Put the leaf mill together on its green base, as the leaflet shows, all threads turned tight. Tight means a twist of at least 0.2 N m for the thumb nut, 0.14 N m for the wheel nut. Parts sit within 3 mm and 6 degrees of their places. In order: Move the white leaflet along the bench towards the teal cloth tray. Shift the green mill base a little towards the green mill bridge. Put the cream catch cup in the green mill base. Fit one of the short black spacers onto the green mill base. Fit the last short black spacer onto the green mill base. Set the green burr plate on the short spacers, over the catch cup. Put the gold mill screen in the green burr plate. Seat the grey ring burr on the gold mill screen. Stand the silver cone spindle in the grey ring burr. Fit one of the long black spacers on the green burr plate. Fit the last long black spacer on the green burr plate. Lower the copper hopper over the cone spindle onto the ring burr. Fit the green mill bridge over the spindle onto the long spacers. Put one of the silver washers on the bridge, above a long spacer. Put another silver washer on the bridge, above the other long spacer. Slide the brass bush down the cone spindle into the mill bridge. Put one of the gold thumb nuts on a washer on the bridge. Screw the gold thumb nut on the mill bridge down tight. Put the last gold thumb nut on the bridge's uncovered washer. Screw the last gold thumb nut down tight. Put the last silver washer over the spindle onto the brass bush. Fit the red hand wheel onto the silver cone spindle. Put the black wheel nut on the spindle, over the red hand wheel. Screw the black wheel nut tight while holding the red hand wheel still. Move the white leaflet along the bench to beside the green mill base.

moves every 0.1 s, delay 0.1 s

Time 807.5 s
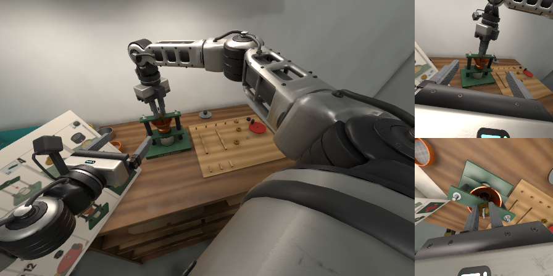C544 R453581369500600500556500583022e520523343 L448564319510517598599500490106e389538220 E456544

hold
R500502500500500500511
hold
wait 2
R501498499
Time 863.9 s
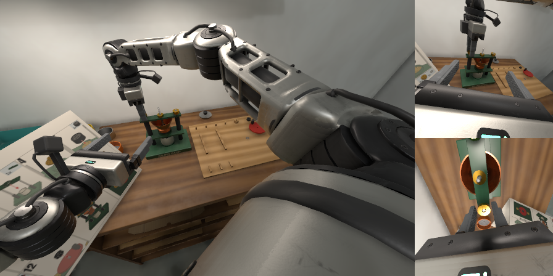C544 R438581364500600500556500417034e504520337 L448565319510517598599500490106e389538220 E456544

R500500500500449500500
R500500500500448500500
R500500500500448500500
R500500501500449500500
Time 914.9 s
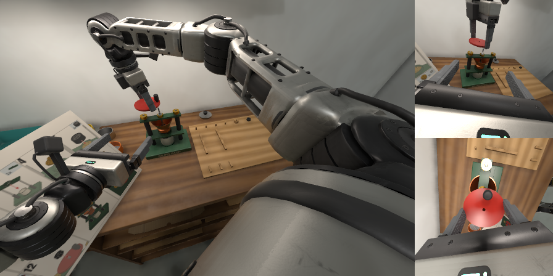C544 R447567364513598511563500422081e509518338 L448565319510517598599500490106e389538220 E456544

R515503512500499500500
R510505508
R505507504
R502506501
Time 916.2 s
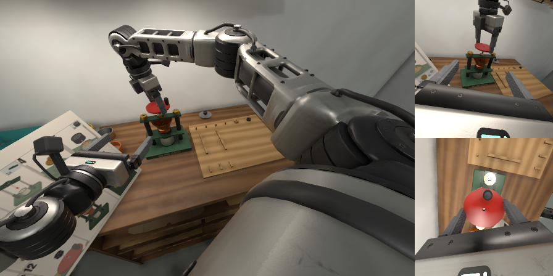C544 R453575369514598511564500423081e515522341 L448565319510517598599500490106e389538220 E456544

R500506500
R500504500
hold
R500500500500500500515
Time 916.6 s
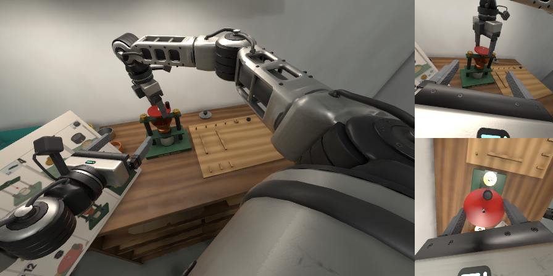C544 R453577369513598511564500423081e515523341 L448565319510517598599500490106e389538220 E456544

hold
hold
hold
R500499500 L500500501
R500491500 L501502508
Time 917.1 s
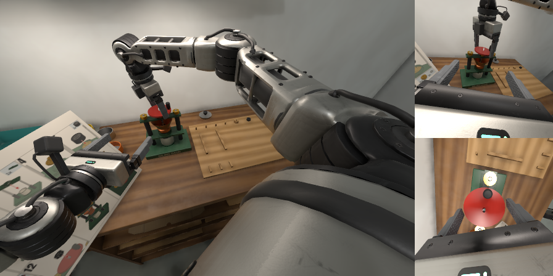C544 R453577369513598511564500423096e515523341 L448565319510517598599500490106e389538220 E456544

R502483500500499500500 L502503517
R507480503500497500500 L502505528
R515484507500495500460 L503507536
R526495511500491500460 L504508540
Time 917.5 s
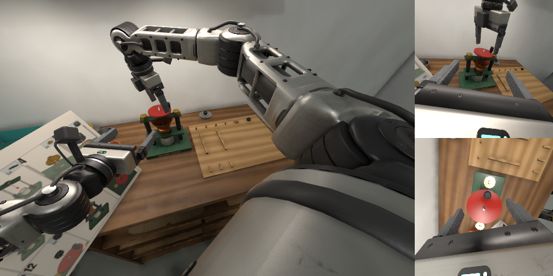C544 R456570370513598512566500425096e516520342 L449566328510517598599500490106e391539225 E456544

R535507515500487500460 L504507540
R541515518500485499472 L504507540
R544518519500484499500e543504504 L504507538
R544519519500484500500e542506502 L503506530
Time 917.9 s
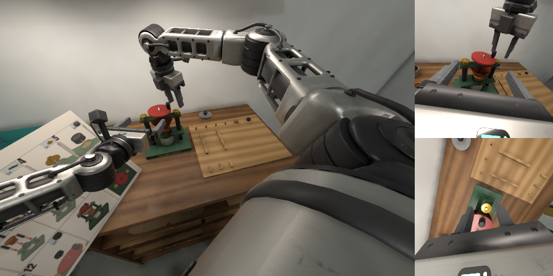C544 R474575378511598515582500443037e536521345 L451570348510517598599500489106e401543240 E456544

R544519519500484500500e542510499 L502504521
R544519518500484499500e541510496 L500502511
R544519518500484499500e538508494
R544519519501484500500
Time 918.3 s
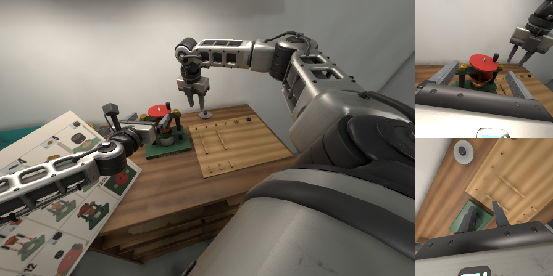C544 R491582385507598517592500462037e550525344 L451571354510517598599499490106e404544243 E456544

R544519519501484500500
R544519519500484500500 L500500500
R544519519500484500500
R544519518501484500500
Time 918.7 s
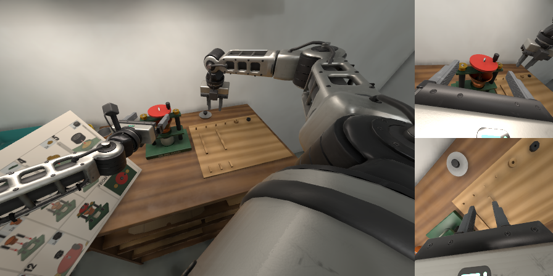C544 R513592395502598519599500488037e568529339 L451571354510517598599500490106e404544243 E456544

R544518518501483500500
R544518519500483500500
R544519519500484500500
R544519518501484500500
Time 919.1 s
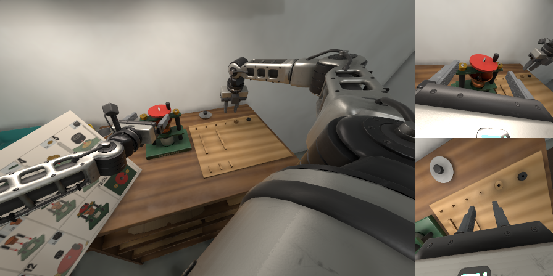C544 R530599402498598519599500511037e574531336 L451571354510517598599500490106e404544243 E456544

R544519518501484500500
R544519518501484500500
R542518518501484500500
R534514515501486500500
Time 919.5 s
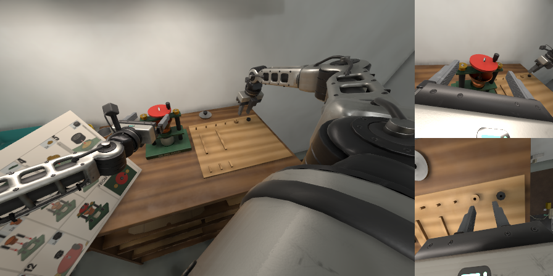C544 R550608410493598519594500534037e577533334 L451571354510517598599500490106e404544243 E456544

R523510510501490500500
R512505505501495499500
hold
hold
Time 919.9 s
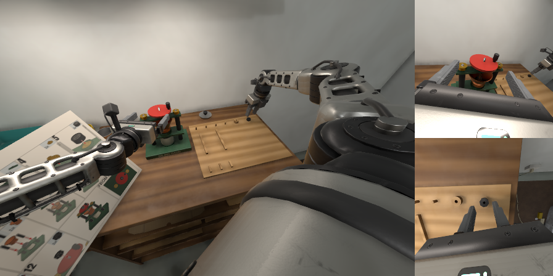C544 R558611414491598519589500545037e575536335 L451571354510517598599500490106e404544243 E456544

hold
hold
R500505501 L501501505
R499512503 L501503511
R498518504499499500500 L502505518
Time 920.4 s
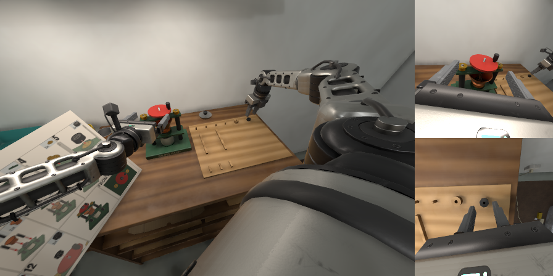C544 R558612414491598519589499545037e575536336 L451571355510517598599500490106e405544244 E456544

R498520504 L503506522
R499516503 L503506523
R500510502 L502505523
R500504501 L502504519500499500500
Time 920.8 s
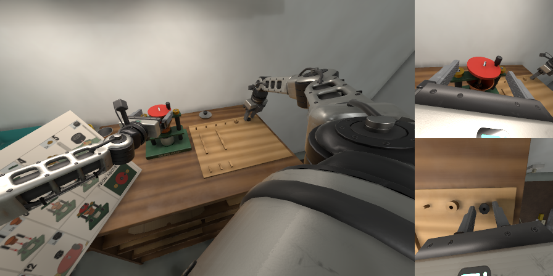C544 R558620415491598518589500546037e568541338 L452574365510517598599500489106e413547251 E456544

L501503513
L501501506
hold
hold
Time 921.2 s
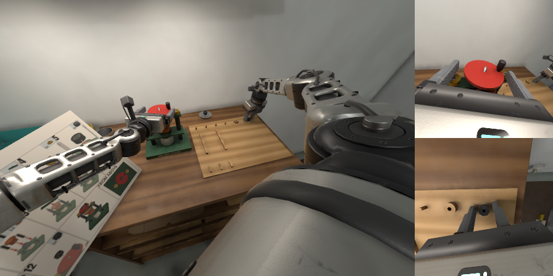C544 R558621415491598518589500546037e568541338 L453575370510517598600500490106e417548253 E456544

R500500500500500500462
hold
hold
hold
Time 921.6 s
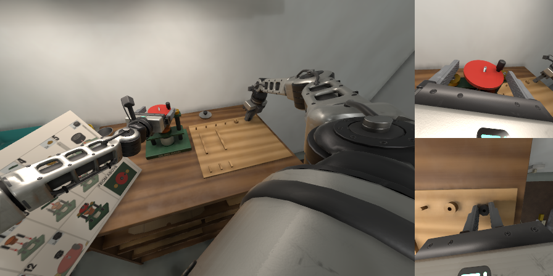C544 R558621416491598518589500546022e568541338 L453575370510517598600500490106e417547253 E456544

R500498500 L500500500500500500460
R499490500500499500500 L500500500500500500460
R495481498500498500500e508486499 L500500500500500500460
R484475493500494500500
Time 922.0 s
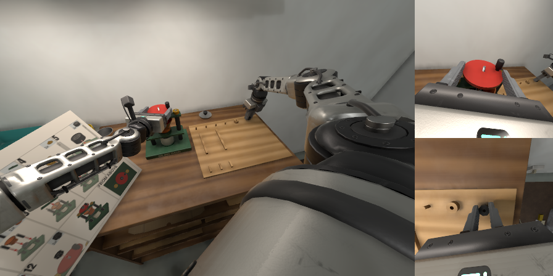C544 R557618415491598518588499547022e569540338 L453575370510517598600500490081e417547253 E456544

R472473487500488501500
R464473484500485500500
R459473482499483500500
R457472482499482500500
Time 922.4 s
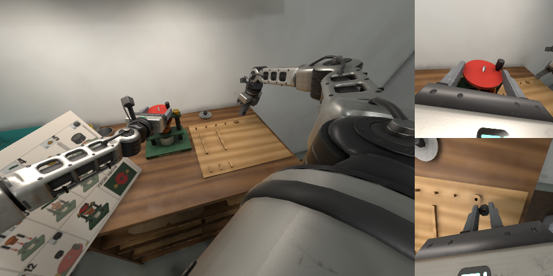C544 R544606410487598517578499562022e575533336 L453575370510517598600500490081e417548253 E456544

R458472482500483500500
R458473481500483501500
R458473481499482501500
R458473481499482500500
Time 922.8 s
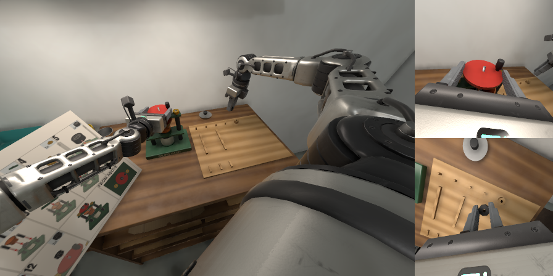C544 R525594401483598513559500581022e575531335 L453575370510517598600500490081e417548253 E456544

R457474481500483500500
R457473482500483500500
R458473482499482500500e481491508
R458473481499482500500e479488508
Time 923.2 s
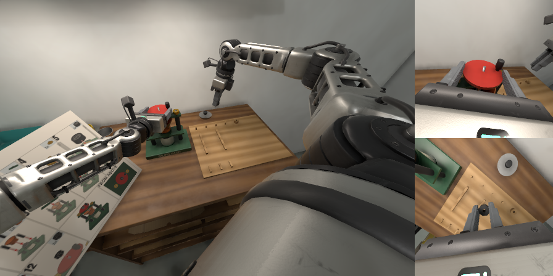C544 R507582393481598508535500594022e570528338 L453575370510517598600500490081e417548253 E456544

R458475481500483500500
R458477481500483500500
R458479481500482500500
R458481481500482501500
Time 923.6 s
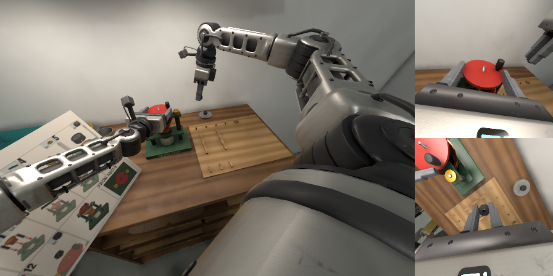C544 R488571385480598502509500600022e560524342 L453575370510517598600500490081e417547253 E456544

R458484481500482501500
R458488481500483500500
R457490481500483500500
R457492481500482500500
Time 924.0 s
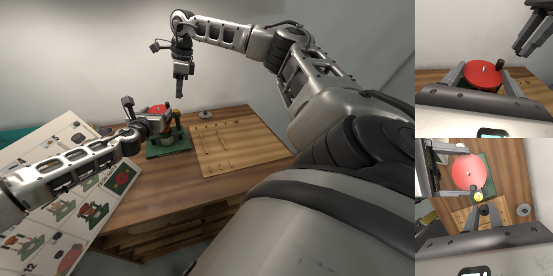C544 R469564376480598496481500598022e546521344 L453575370510517598600500490081e417547253 E456544

R459493481500482500500
R467495485500486500500e469494497
R477497489500490500500e477495497
R488498495500495501500e489497498 L500500500
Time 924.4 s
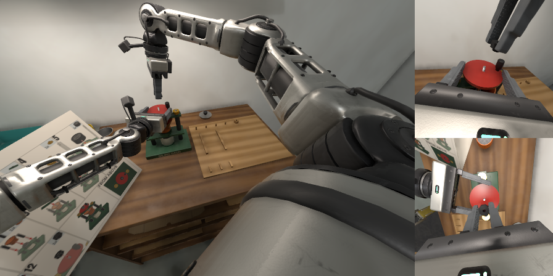C544 R453562369482598491459500591022e530519344 L453575370510517598600500490081e417548253 E456544

hold
hold
hold
R500506500
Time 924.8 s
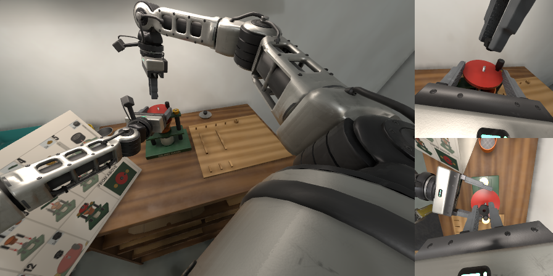C544 R451561368481598491456500590022e527517343 L453575370510517598600500490081e417547253 E456544

R500513500
R500518501
R501520501
R500517500
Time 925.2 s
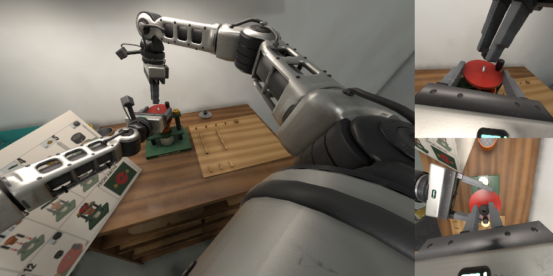C544 R451568368481598491456500590022e527521344 L453575370510517598600500490081e417547253 E456544

R500511499
R500506500
R500503500
R500502500
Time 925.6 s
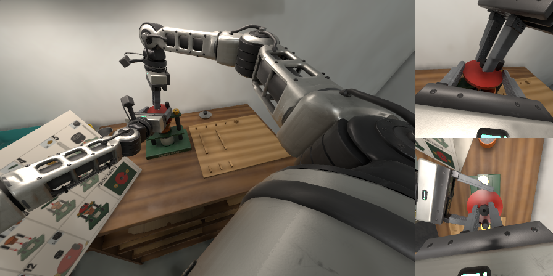C544 R451572368481598491456500590022e528522344 L453575370510517598600500490081e417547253 E456544

hold
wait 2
R500501500
R500501499
R500502499
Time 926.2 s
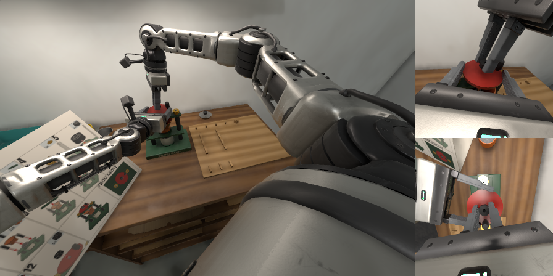C544 R451572368481598491456500590022e528522344 L453575370510517598600500490081e417547253 E456544

R500502499
hold
R499500499500500500510
R499500499500500500506
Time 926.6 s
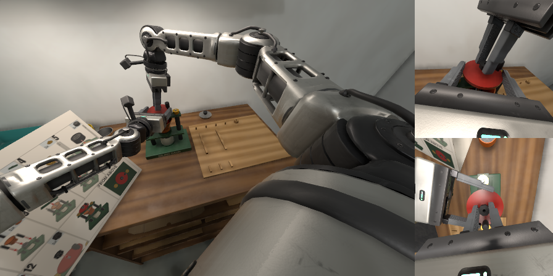C544 R452573368481598491456500590022e528523344 L453575370510517598600500490081e417547253 E456544

R500500500500500499500
R501500501501500497500
R501501501502500495500
R501501501504500492500
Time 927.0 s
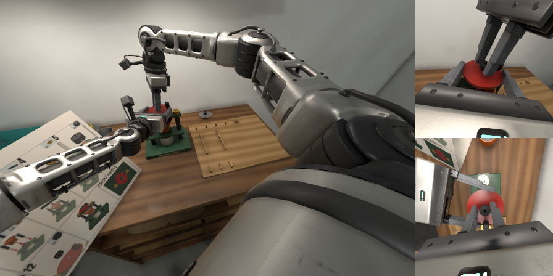C544 R452573368483598492456500590028e527522344 L453575370510517598600500490081e417547253 E456544

R502501501506500489500
R502500501505500490500
R502500501503500493500
R501500500502500496500
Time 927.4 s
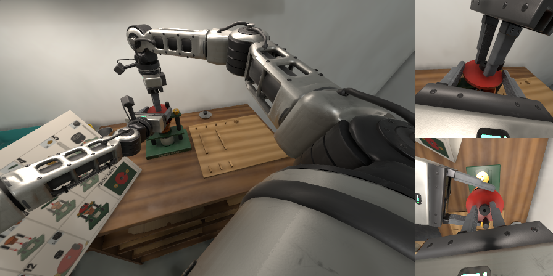C544 R452573368497600498456500590028e521520343 L453575370510517598600500490081e417547253 E456544

R500500500
R500500500
hold
hold
hold
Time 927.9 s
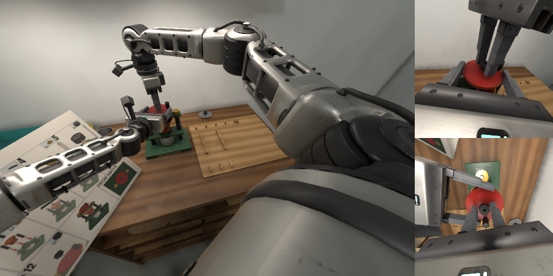C544 R452573368500600500456500590028e519520342 L453575370510517598600500490081e417547253 E456544

R500500500500478500500 L500501500
R500500500500456500500
R500501500500449500500 L500502500
R500501500500452500472 L499503499
